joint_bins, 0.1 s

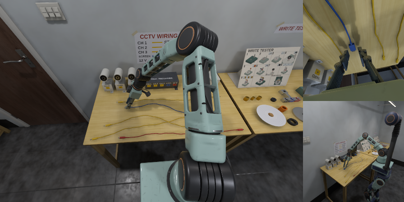R joints 8 57 32 98 -4 26 -77, 523 255 48, 0 43 -90, -100 -1 0, 33. Torso joints 409. Base. Camera -5 130 738, 62 -4 -79, -7 -100 0

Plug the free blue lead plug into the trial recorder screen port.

128 131 127 127 127 127 127 61 128 128 128 128
